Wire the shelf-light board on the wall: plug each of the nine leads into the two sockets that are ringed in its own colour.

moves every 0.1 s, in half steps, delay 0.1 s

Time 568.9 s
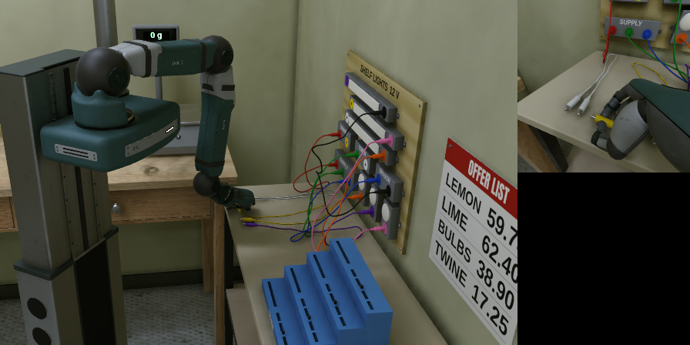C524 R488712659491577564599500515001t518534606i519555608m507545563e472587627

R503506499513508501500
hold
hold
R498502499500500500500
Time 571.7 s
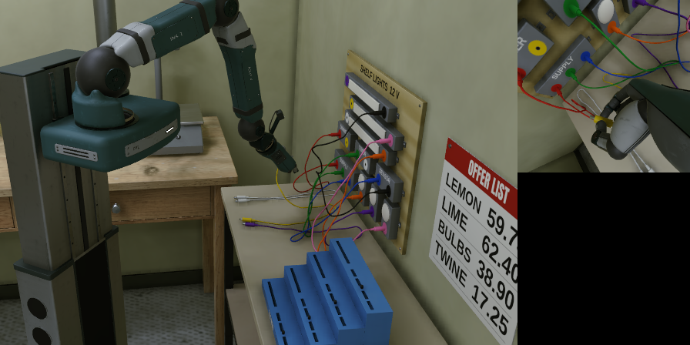C524 R530672670522541589551573454000t518535607i519555608m507545563e476549615

R581446518518552535500
R584456517514546529500
R584472517511536522500
R578490514506524511500
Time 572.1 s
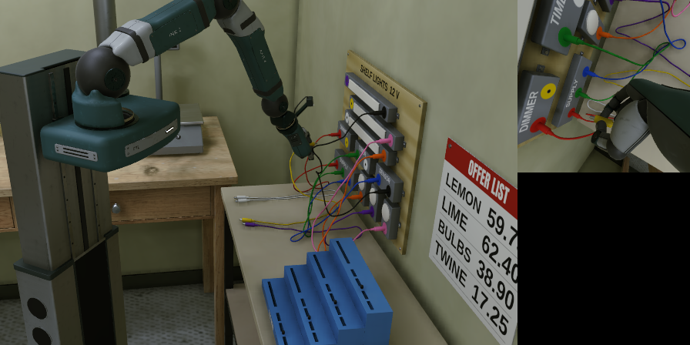C524 R548662674543538582516586452000t518535607i519555608m507545563e477549613

R569504511502514505500
R552510506
R533508503
R517502500501502498500
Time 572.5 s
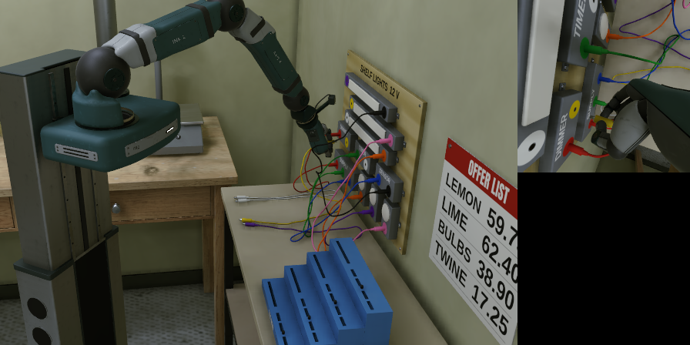C524 R561663677549538579508587452000t518535607i519555608m507545563e481556613

hold
hold
hold
hold
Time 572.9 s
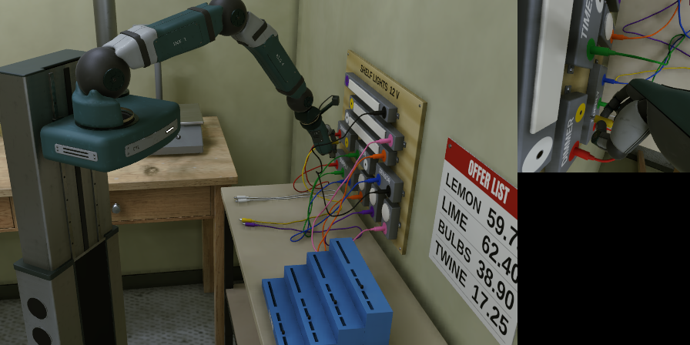C524 R562663677549538578508588453000t518535607i519555608m507545563e481557613

hold
hold
R506500500494498504500
R514500502489498511500
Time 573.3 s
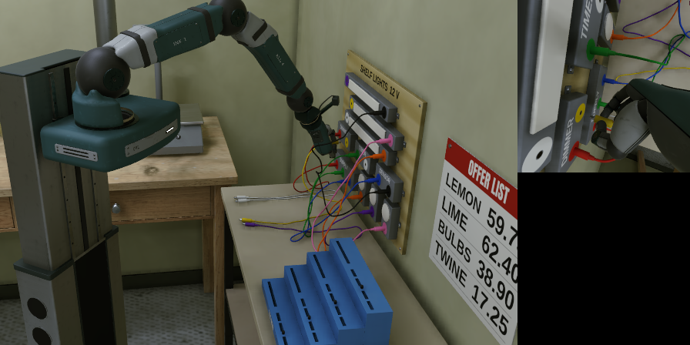C524 R562663677549538578508588452000t518535607i519555608m507545563e481557613

R514500502489500511500
R511502500492500510500
R510500502
R512498503
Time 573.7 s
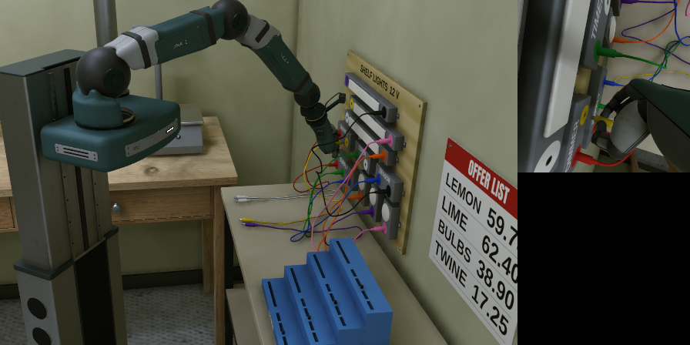C524 R565664677545547576502584446000t518535607i519555608m507545563e482560613

R513500501
R511500500
R508498501
R508498501
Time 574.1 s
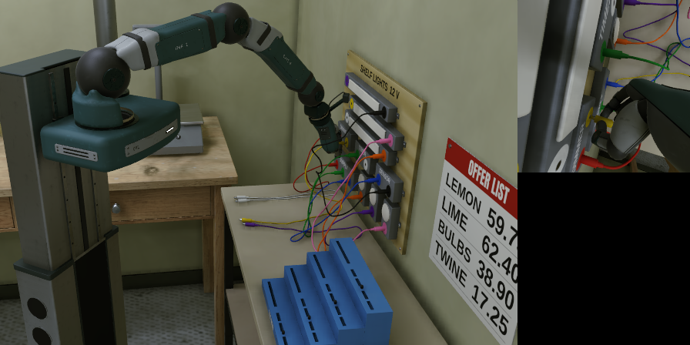C524 R567664677545547576502584446000t518535607i519555608m507545563e483562613

R509498499500502500500
hold
R505498498
R504498495
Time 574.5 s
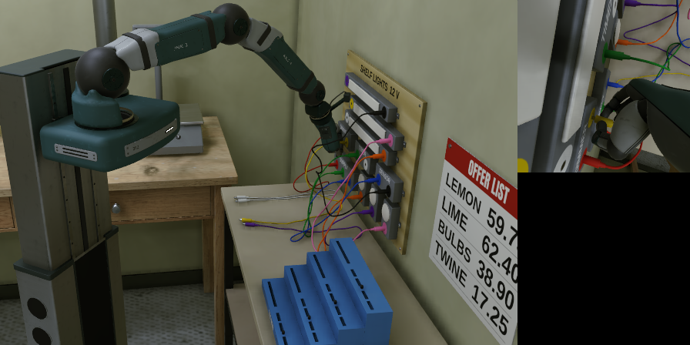C524 R567663677546547575502584446000t517535607i519555609m507545563e483562612

R503498497
R504500501
Rt504524484i506477480
hold
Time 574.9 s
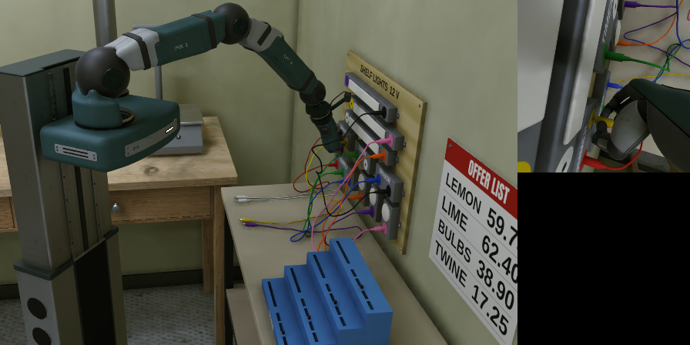C524 R568663677546547575502584446000t517535607i519555609m507545563e483562612

hold
hold
hold
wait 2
R504502501
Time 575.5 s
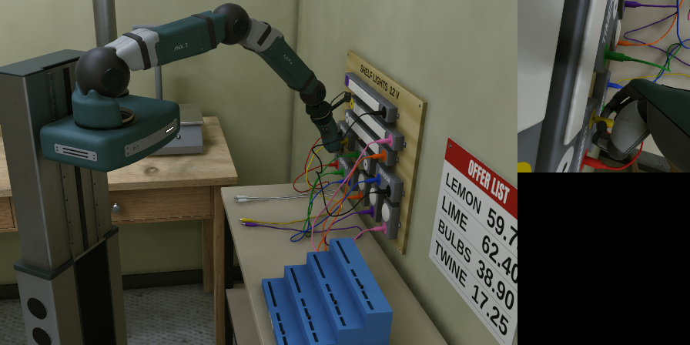C524 R568663677546547575502584446000t517535607i519555609m507545563e483562612

R506502502
R507500503
R511500504
R513500505
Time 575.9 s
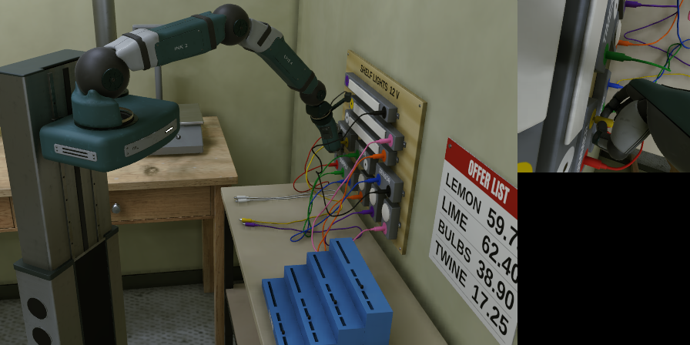C524 R568663677546547575502584446000t516535606i519555609m507545563e483563612

R515500506
R517500505
R517500505
R516498504t505524484i506477482
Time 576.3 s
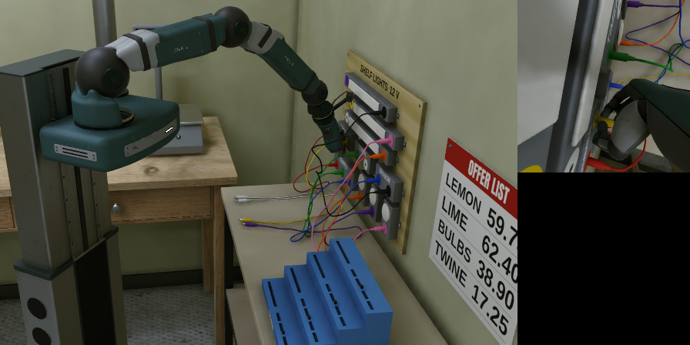C524 R569663677546548575502584446000t516535606i519555609m507545563e484564612

R517498505
R517500505503502499500
hold
hold
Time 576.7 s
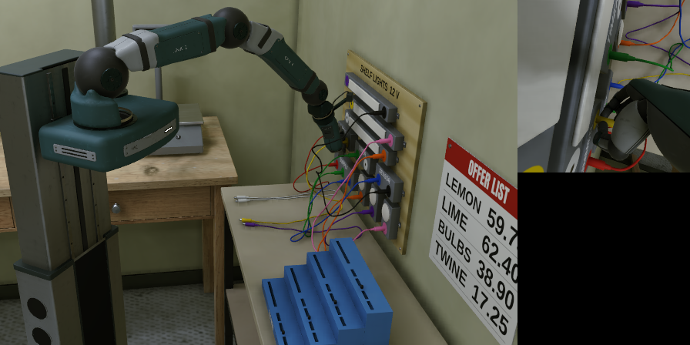C524 R569663677547547575501584446000t515535606i518555609m507545563e484564612

R503500503t505521487i505479485
R492500499500498500500t502509496i502490495
R492500499t500499500i500501500
R492500499t500497500i500503500
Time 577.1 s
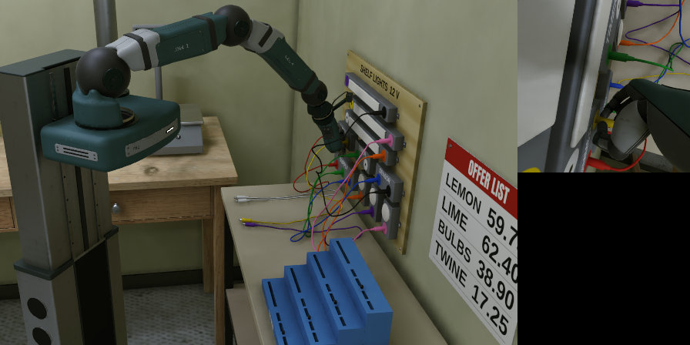C524 R569663677546547575502584446001t516534607i519555609m507545563e484562612

Rt499496500i499505500
Rt499490500i498512499m500499504
R499500504t501490500i499510499m500499506
Rt502497499i500506499
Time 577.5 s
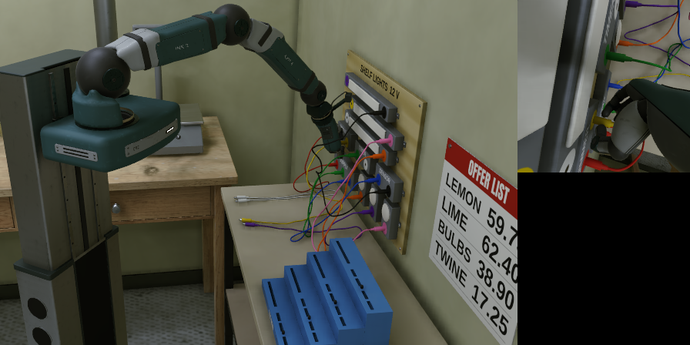C524 R568663677546547575502584446015t515525607i517566608m507544566e483562612

Ri500501499m500500506
Rt501503500m500500506
R496494490t500498500i499504500
R487486478500502500500
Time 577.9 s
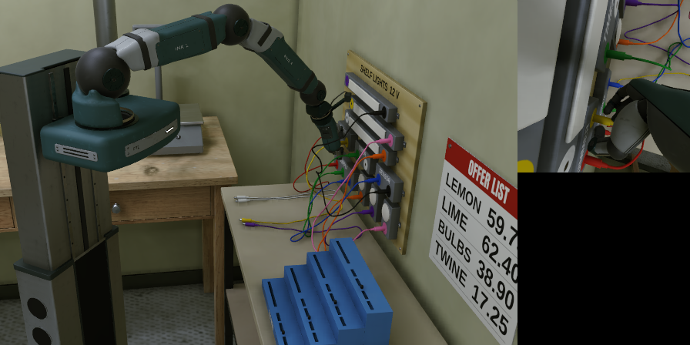C524 R568663677546547575502584446015t517526606i517567608m507544573e483561612

R466474471m500500502
R437462470500498500500i500501500
R416464477495484496500
R407480484489466489500
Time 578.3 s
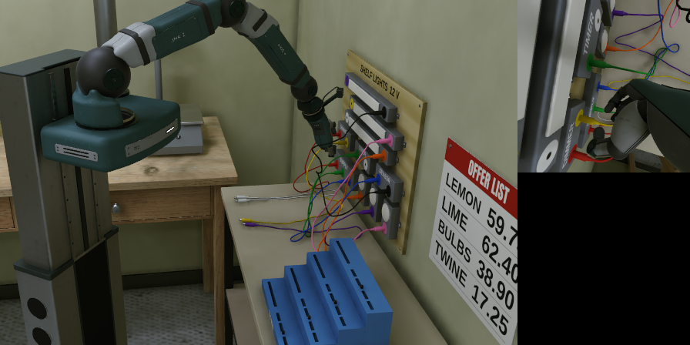C524 R557656671544547577505584446018t517524606i517571608m507544575e479547610

R415504492483452484500
R429522499480446481500
R439530506479442478500
R445532508479440478500
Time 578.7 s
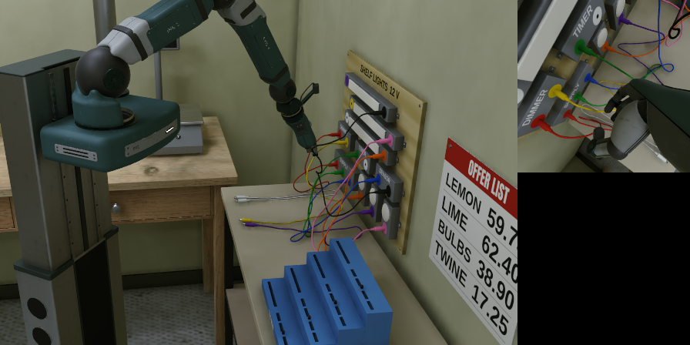C524 R540660670521553582536574443018t517524606i517571608m507544575e475541610

R445532508479440477500
R445534508479442477500
R445534508479442477500
R448532507477442476500
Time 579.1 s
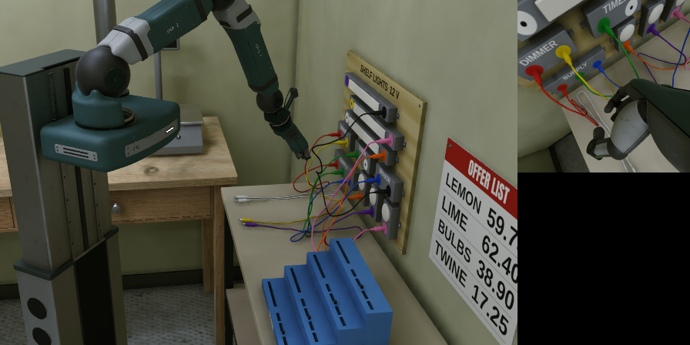C524 R528667672497564577569557455018t517524606i517571608m507544575e474543613

R447530509478442474500
R447530509478442474500
R447530509478442474500
R447532509478442474500
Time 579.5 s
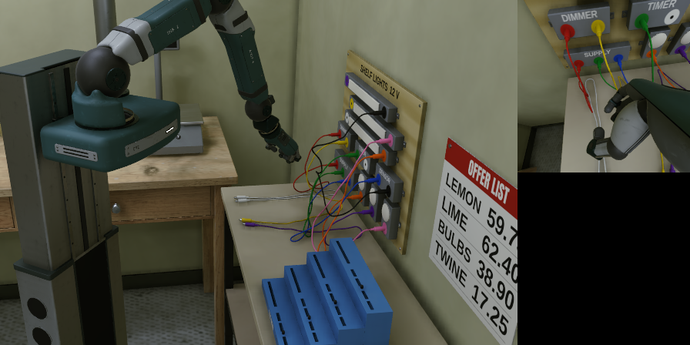C524 R517674672481577561591537482018t517524606i517571608m507544575e472545616

R446532511480442475500
R446530511480442475500
R446530511481442473500
R449530510481442473500
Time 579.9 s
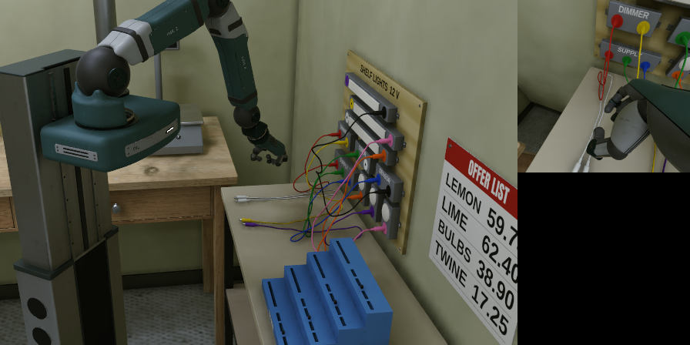C524 R506681673476589539597518518018t517524606i517571608m507544575e470548621

R449530510481442473500
R448528511481442473500
R446536511482444471500
R449548510483446472500
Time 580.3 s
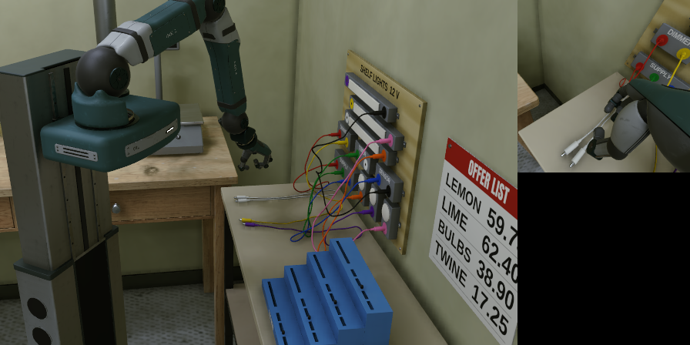C524 R496688674483597518584505554018t517524606i517571608m507544575e466552626

R460562508487458478500
R476572506492476488500
R490568503498490495500
R496552500
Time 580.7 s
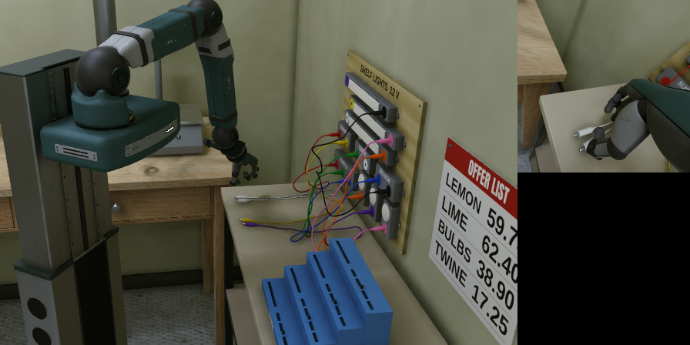C524 R491702675491599508571500570018t517524606i517571608m507544575e466564630

R498530499
hold
R500502500500500500500
hold
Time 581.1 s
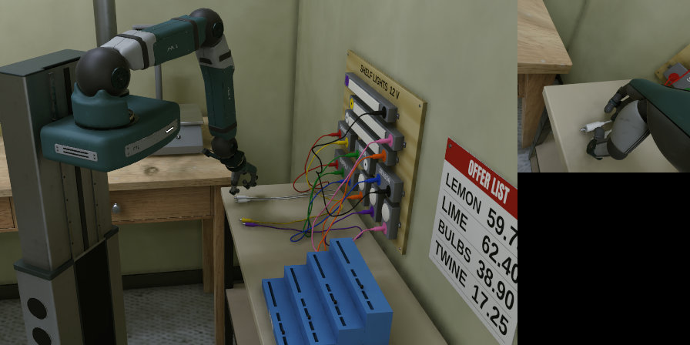C524 R491706675491599509571500571018t517524606i517571608m507544575e466568631

hold
R499520502
R497540501
R498540499
R500524500
